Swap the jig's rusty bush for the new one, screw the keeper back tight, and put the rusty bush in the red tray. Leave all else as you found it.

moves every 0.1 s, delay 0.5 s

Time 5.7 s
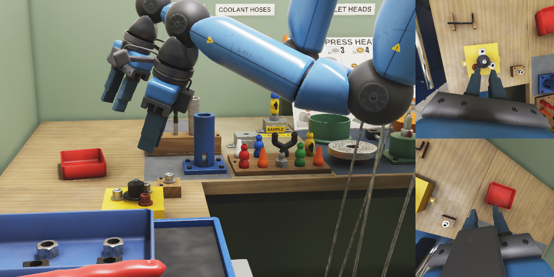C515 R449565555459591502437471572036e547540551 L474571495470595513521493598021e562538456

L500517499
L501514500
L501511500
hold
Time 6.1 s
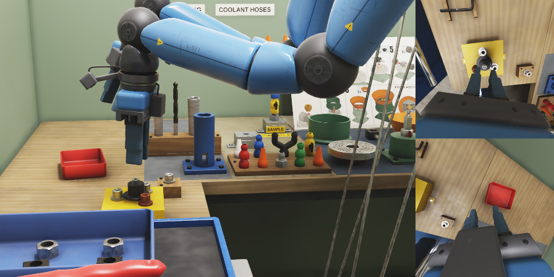C515 R448565556459591501437471572036e547540551 L468579497497600502520499598021e545529464

L500502500500500500479
hold
hold
L500499500
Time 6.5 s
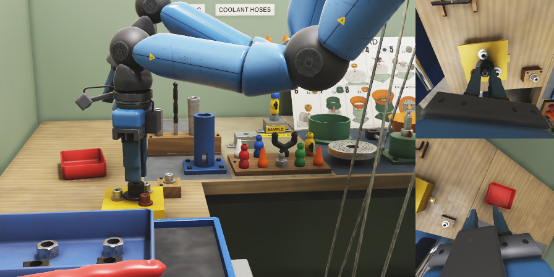C515 R449565555459591502437471572036e547540551 L468587497500600500520500598021e541527465

hold
hold
L500499500500496500500
L500499500500475500500
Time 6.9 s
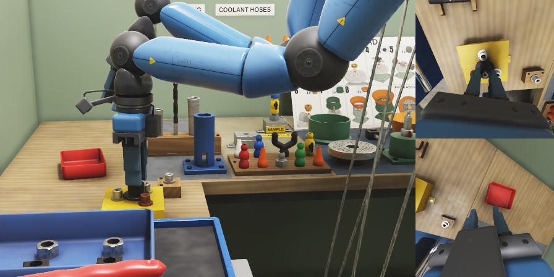C515 R449565555459591501437471572036e547540551 L468588497500600500520500598021e541527465

L500499500500453500500
L500499500500443500500
L500499500500441500500
L500499499500441500500
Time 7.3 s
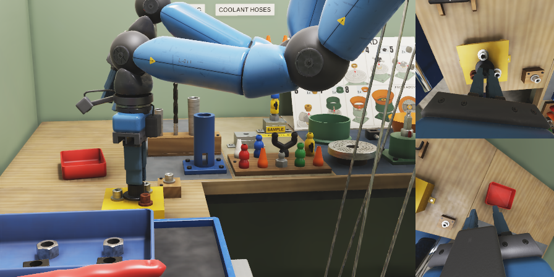C515 R449565555459591501437471572036e547540551 L468588497500600500519500598011e541527465

L500499499500442500500
L500499499500441500500
L500499499500441500500
L501499499500441500500
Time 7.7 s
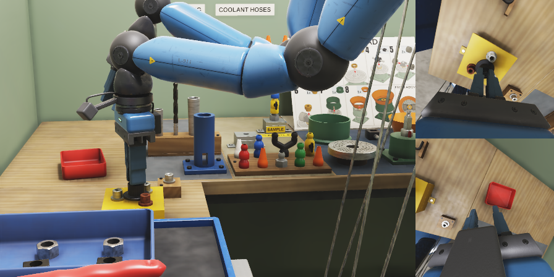C515 R449565555459591501437471572036e547540551 L468588497500600500451500587011e541527465

L501499499500441500500
L501499499500441500500
L501499499500441500500
L501499499500441500500
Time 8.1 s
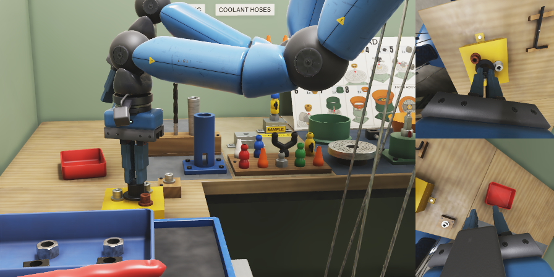C515 R449565556459591501437471572036e547540552 L468588497500600500401500517011e541527465

L501499499500441500500
L502499499500441500500
L502499499500441499500
L502499499500441499500
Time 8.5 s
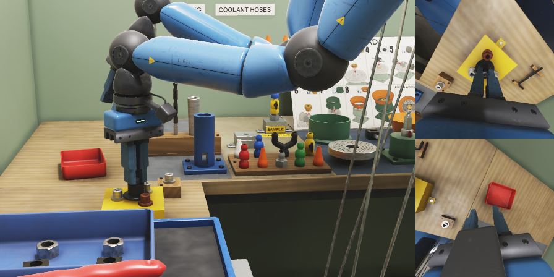C515 R449565555459591501437471572036e547540551 L468588497500600500425500434011e541527465

L502499500500441500500
L502499500500441500500
L502499500500442500500
L501499500500441500500
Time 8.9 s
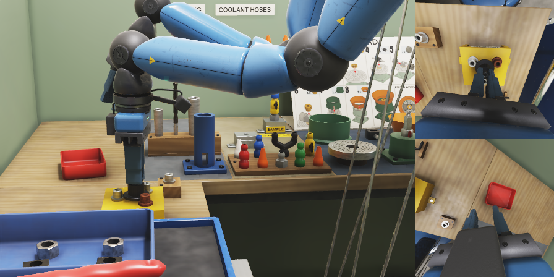C515 R449565555459591501437471572036e547540551 L468588497499600500505500400011e541527465

L501499500500441500500
L501499500500441500500
L501499500501441500500
L501499500501441500500
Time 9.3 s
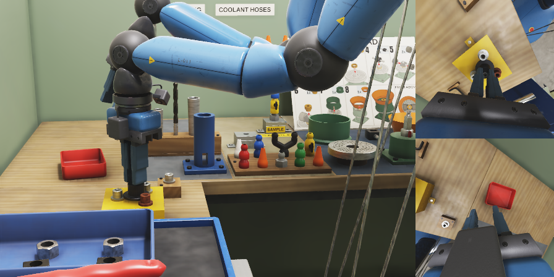C515 R449565555459591501437471572036e547540551 L468587497500600500581500442011e541527465

L501499500500445500510
L501499500500464500500
L500499500500490500500
L500499500500521500500
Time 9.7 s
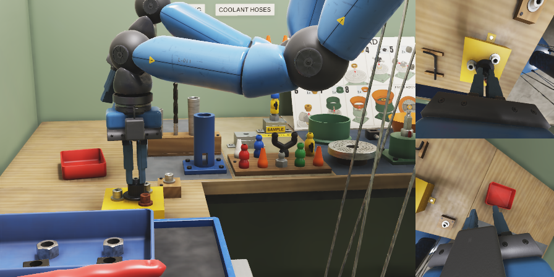C515 R449565555459591501437471572036e547540551 L468587497500600500596500527011e541527465

L500500500500546500500
L501500500500557500500
L500500500500559500500
L500500500500559500500
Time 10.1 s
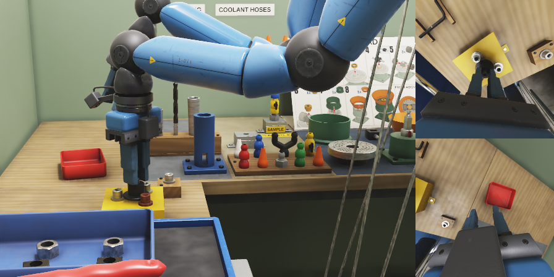C515 R449565555459591501437471572036e547540551 L468587497500600500561500579021e542527465

L500499500500559500500
L501499500500559500500
L500499500500559500500
L500500500500559500500
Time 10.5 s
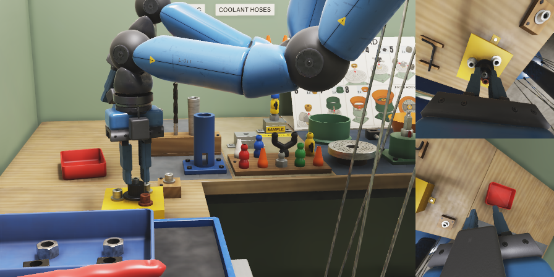C515 R449565555459591501437471572036e547540551 L468587497500600500597500524021e541527465

L500500500500559500500
L500500500500559500500
L500500500500559500500
L500500500500559500500
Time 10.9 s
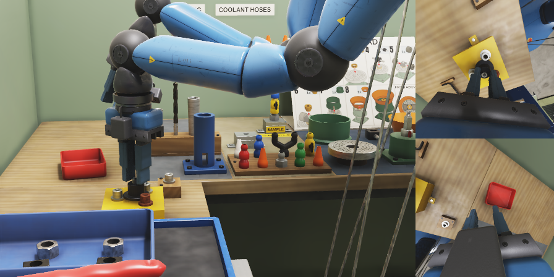C515 R449565555459591501437471572036e547540551 L468587497500600500579500439021e541527465

L501499500500558500500
L501499500500558500500
L500500500500559500500
L500500500500559501500
